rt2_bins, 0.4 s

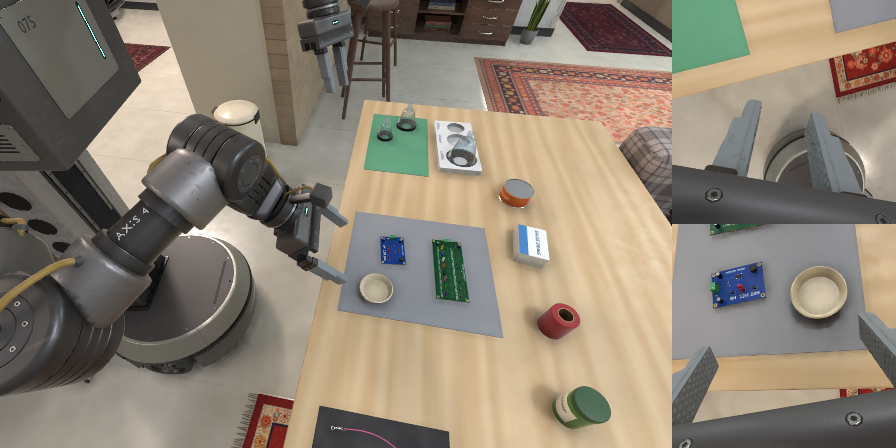R 623 -298 87, 66 0 -75, -4 -100 -4, 110. L 622 26 227, 20 -24 -95, -61 -79 7, 36. Camera 608 -630 536, 2 65 -76, 100 -2 1

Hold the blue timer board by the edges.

0 162 163 117 122 135 123 0 137 120 126 124 106 96 222
